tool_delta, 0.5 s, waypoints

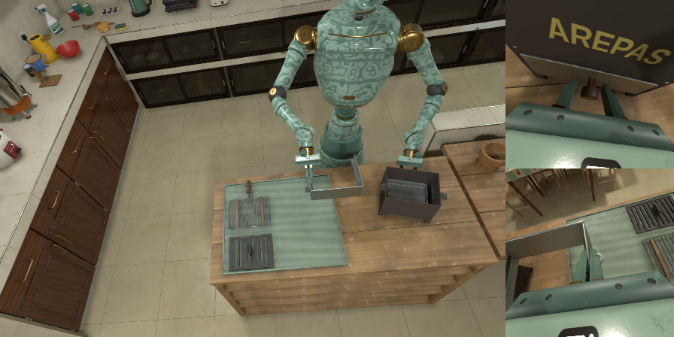R 90 1199 777, 2 67 -74, -100 1 -2, 3. L 581 1394 861, -21 64 -74, -96 -1 27, 45. Base. Camera 1443, -11 80 58, 99 14 0

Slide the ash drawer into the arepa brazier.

R501500499501500501497 L510499458500500500500 B500500500
